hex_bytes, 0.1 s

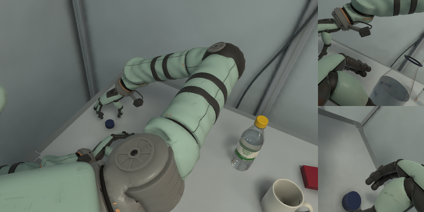R -131 658 587, 0 100 0, -100 0 -4, 46, tips 13 10 105, 20 68 106, 5 69 105. L -36 588 398, 95 30 -2, -2 0 -100, 81, tips 13 10 103, 18 -89 104, 3 -89 105. Camera 1494, 4 72 70, 100 -5 0

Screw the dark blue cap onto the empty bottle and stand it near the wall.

7FA81688D80C8027FE6DF8008008008008008008008008008097E58898178017F509C8007ED800800813800800810800
